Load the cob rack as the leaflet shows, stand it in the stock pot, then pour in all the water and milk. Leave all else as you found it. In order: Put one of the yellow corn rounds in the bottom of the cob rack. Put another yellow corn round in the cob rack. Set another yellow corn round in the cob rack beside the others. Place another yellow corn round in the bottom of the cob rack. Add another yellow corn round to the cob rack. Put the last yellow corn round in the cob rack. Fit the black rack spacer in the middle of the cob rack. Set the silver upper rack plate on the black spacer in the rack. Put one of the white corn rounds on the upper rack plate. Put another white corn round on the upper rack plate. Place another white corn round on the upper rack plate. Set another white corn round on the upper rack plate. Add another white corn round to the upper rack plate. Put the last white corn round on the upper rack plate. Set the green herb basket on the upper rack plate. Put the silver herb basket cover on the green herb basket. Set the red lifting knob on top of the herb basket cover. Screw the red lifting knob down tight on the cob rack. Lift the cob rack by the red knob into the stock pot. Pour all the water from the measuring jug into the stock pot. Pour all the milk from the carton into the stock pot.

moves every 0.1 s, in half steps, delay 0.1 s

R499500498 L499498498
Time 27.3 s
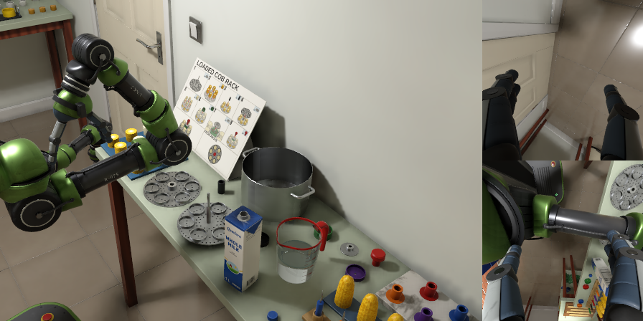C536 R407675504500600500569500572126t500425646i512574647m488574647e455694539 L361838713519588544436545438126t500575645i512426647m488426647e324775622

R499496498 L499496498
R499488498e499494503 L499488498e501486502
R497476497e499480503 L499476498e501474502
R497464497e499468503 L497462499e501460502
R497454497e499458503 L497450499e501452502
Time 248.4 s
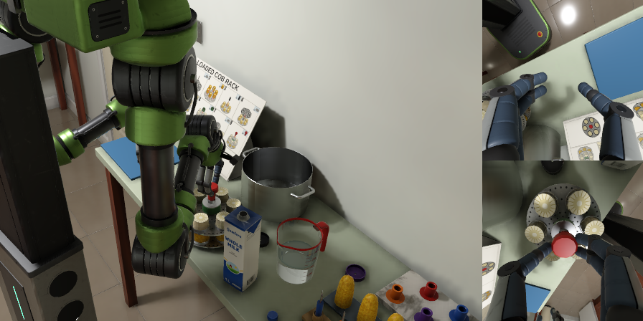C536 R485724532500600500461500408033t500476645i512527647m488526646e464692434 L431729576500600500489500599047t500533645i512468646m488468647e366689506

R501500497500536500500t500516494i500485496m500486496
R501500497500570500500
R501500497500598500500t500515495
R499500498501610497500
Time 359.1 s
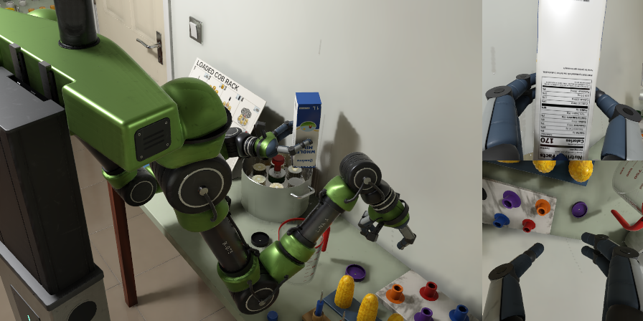C536 R593713471519594528417500556058t500462646i512536647m488537646e510721439 L552697561593462501504507400061t500543645i512464646m488464646e431719526

L499504463525500501500
L498508440542500502500
L497512430552498500500
L496514428561500500500
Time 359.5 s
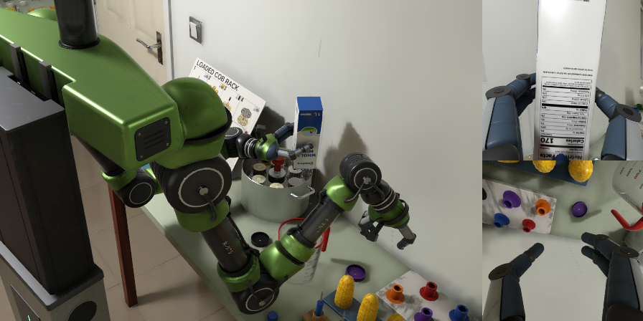C536 R593713471519594528417500556058t500462646i512536647m488537646e510721439 L552698556593463497504518402061t500543645i512464646m488464646e430719524

L498518432563500501500
L498522440563500501500
L498526446563500501500
L500528452563500501500
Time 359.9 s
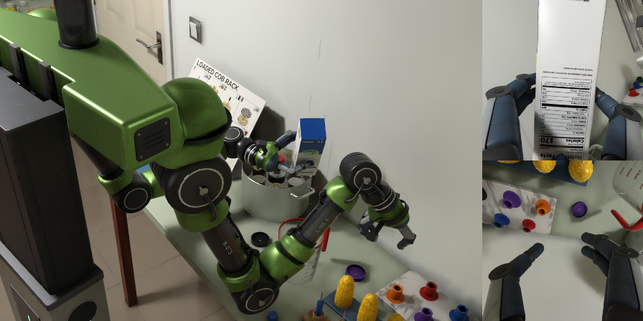C536 R593713471519594528417500556058t500462646i512536647m488537646e510721439 L552701544593467484504552415061t500543645i512464646m488464646e428721521

L498530454563500501500
L498530459563500501500
L497530463563500501500
L499528469561500502500
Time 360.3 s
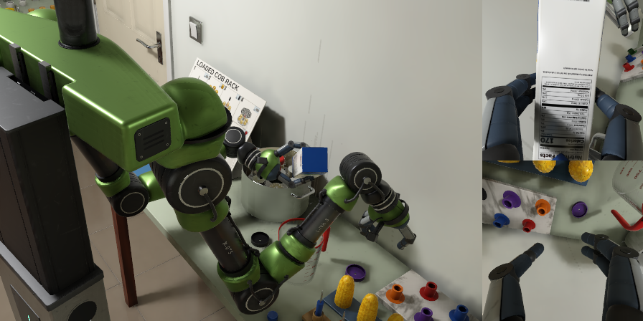C536 R593713471519594528417500556058t500462646i512536647m488537646e510721439 L553707536593476473504580440061t500543645i512464646m488464646e427722518

L497524471561500502500
L497514478561500502500
L497504482563500501500
L498494488563500501500
